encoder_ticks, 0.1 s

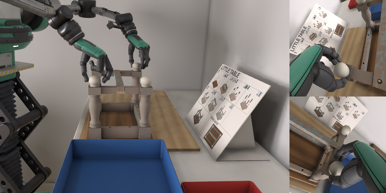R joints 118 49 -120 121 63 -51 66, 473 -103 251, 0 1 -100, 95 31 1, 43, tips 15 17 125, 24 75 125, 6 76 126, -10 39 64, -22 39 58. L joints 106 65 -109 106 82 -46 18, 528 229 249, 0 0 -100, -89 45 0, 42, tips 15 -18 124, 24 -75 126, 6 -76 125, -10 -41 62, -21 -39 57. Torso joints 324. Base. Camera 855 -970 459, -22 94 -27, 97 24 4
3386,2609,677,3421,2767,1469,2795,43,15,17,125,24,75,125,6,76,126,-10,39,64,-22,39,58,3249,2788,812,3253,2981,1526,2257,42,15,-18,124,24,-75,126,6,-76,125,-10,-41,62,-21,-39,57,324,0,0,2048

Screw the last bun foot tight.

3378,2648,674,3380,2930,1591,2440,43,15,18,125,24,76,125,6,76,126,-10,40,66,-22,39,59,3256,2769,806,3307,2788,1433,2617,42,15,-18,124,23,-75,126,6,-76,125,-10,-41,64,-21,-39,59,324,0,0,2048
